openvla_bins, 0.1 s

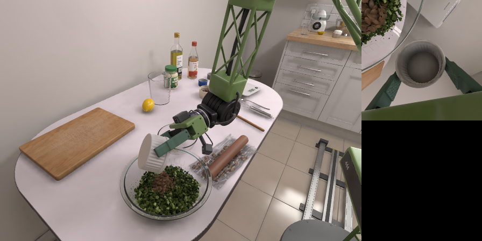R -70 74 511, -78 47 -41, 43 -6 -90, 91. Base. Camera 545, 3 -82 -57

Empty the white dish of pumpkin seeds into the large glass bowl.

129 123 125 136 133 120 200 128 128 128
